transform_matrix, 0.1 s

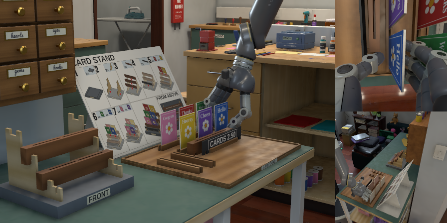R 507 -336 52, 23 27 -93, 93 -35 13, 27, tips 0 -26 176, 30 24 178, 0 24 178, -30 24 178. Base. Camera 174 1230 448, 30 -93 -22, -95 -31 0
matrix: 0.294 0.927 0.234 0.507 0.895 -0.353 0.274 -0.336 0.337 0.129 -0.933 0.052; gripper: 0.027; thumb: 0.000 -0.026 0.176; index: 0.030 0.024 0.178; middle: 0.000 0.024 0.178; ring: -0.030 0.024 0.178
base: 0.000 0.000 0.000

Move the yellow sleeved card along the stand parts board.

matrix: 0.293 0.927 0.233 0.514 0.895 -0.352 0.273 -0.317 0.335 0.129 -0.933 0.052; gripper: 0.028
